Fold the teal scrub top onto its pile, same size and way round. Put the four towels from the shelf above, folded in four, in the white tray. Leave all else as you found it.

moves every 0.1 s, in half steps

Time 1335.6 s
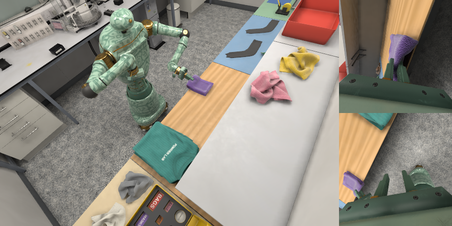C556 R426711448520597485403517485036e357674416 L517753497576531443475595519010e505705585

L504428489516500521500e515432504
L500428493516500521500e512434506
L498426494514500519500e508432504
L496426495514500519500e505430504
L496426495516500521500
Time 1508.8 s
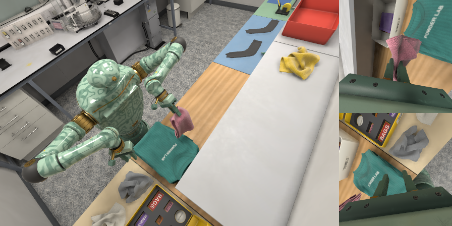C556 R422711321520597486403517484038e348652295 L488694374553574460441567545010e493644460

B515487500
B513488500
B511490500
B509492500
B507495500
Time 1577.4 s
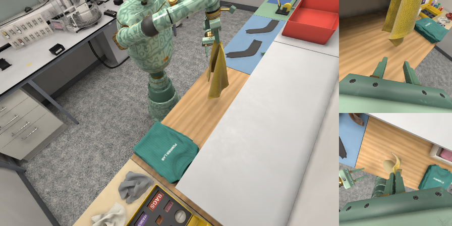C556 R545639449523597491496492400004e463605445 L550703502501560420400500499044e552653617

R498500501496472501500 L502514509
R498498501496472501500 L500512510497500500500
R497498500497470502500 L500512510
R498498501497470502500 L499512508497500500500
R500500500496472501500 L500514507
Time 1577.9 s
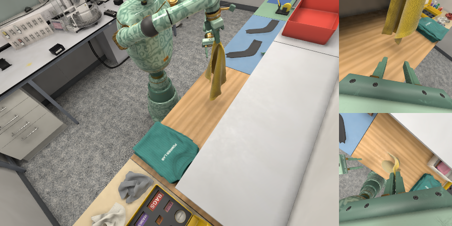C556 R545639449523597494523488403004e463605444 L550706505501559419400500499044e550654619

R500500500496472501500 L500512507497500500500
R497498500498470501500 L500512510
R497498500498470501500 L500512510497500500500
R498498501497472502500 L502514509
R498500501496472501500 L500514507497500500500
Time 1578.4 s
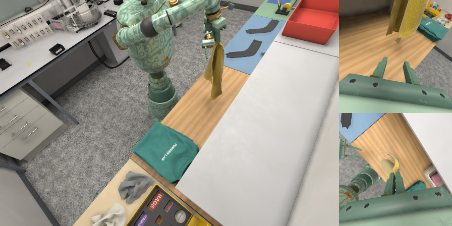C556 R545639449523597497547486413004e463605444 L551710507501557418400500499044e549656621

R498498501496470501500 L502514509
R498498501497470502500 L500512510498498501500
R498498501497472502500 L500512510498500501500
R498500501496472501500 L499512508497500500500
R498500501496470501500 L500512507497500500500
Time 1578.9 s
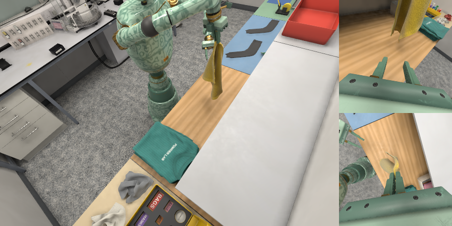C556 R545639449522597499567484427004e463605444 L551713509501556417400500499044e548657622

R497498500497470502500 L500512507497500500500
R497498500497472502500 L502514509
R498498501496472501500 L502514509497500500500
R498500501496470501500 L500514510
R498498501497470502500 L499512508
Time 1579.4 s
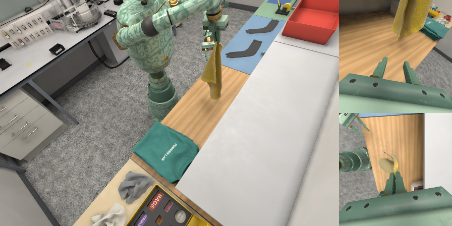C556 R545639449521598502585483450004e464605445 L551717511501554416400500498044e547658624

R498498501497472502500 L499512508497500500500
hold
R499500498500494500500
hold
L500500500
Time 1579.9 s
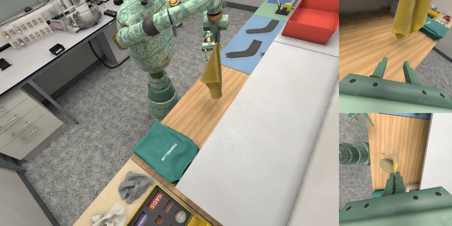C556 R545639449519598503591483462004e465605446 L551719512502553415400500498044e546659624

R498498501
hold
hold
L497498500
hold
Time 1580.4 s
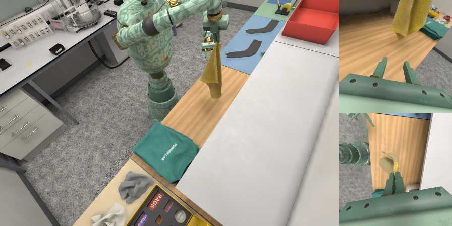C556 R545639449519598503591483462004e465605446 L552719512502553415400500498044e546659624

hold
hold
hold
hold
hold
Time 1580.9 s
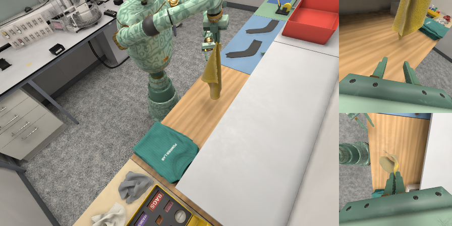C556 R545639449519598503591483462004e465605446 L551719512502553415400500498044e546659624

hold
hold
hold
hold
hold
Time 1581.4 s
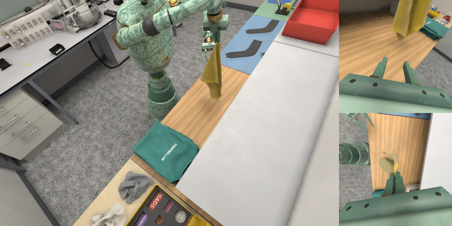C556 R545639449519598503591483462004e465605446 L551719512502553415400500498044e546659624

hold
hold
hold
hold
hold
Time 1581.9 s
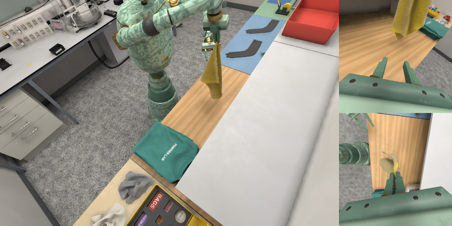C556 R545639449519598503591483462004e465605446 L551719512502553415400500498044e546659624

hold
hold
hold
hold
hold
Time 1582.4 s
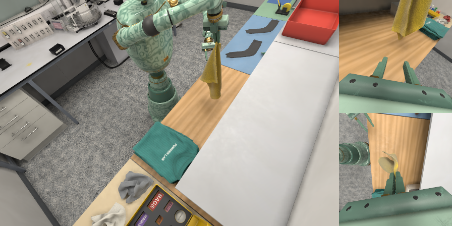C556 R545639449519598503591483462004e465605446 L551719512502553415400500498044e546659624

hold
hold
hold
hold
hold
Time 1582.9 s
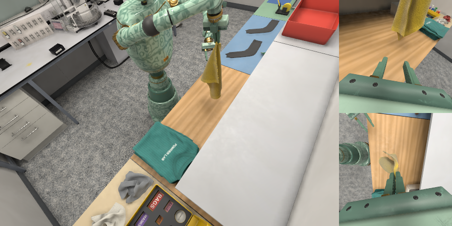C556 R545639449519598503591483462004e465605446 L551719512502553415400500498044e546659624

hold
hold
hold
hold
hold
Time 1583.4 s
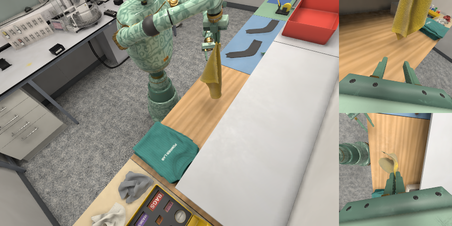C556 R545639449519598503591483462004e465605446 L551719512502553415400500498044e546659624

hold
hold
hold
hold
hold
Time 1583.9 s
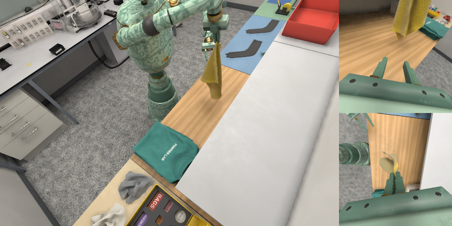C556 R545639449519598503591483462004e465605446 L551719512502553415400500498044e546659624

hold
hold
hold
hold
hold
hold
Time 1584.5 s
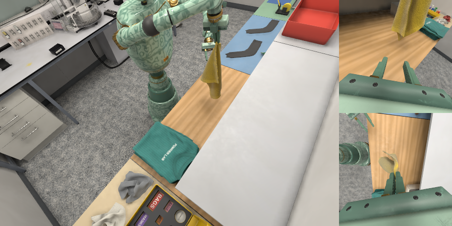C556 R545639449519598503591483462004e465605446 L551719512502553415400500498044e546659624

hold
hold
hold
hold
hold
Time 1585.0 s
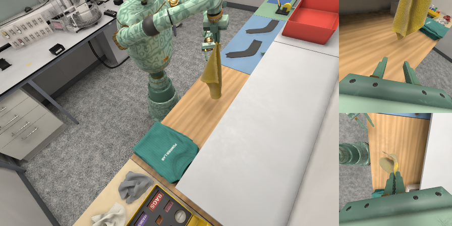C556 R545639449519598503591483462004e465605446 L551719512502553415400500498044e546659624

hold
hold
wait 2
L489500478498496501500
L481500454497492500500
L477500442494488499500
